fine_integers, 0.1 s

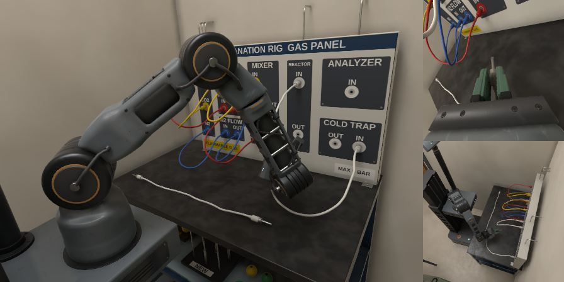R 523 -180 96, 71 60 -36, 47 -79 -39, 14. Base. Camera -157 -483 485, 74 57 -35, 58 -81 -10
52284,-17975,9619,-21645,-2866,-12652,1434,0,0,0

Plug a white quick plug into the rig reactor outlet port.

56000,-18816,10616,-21890,-699,-12694,0,-4,0,6
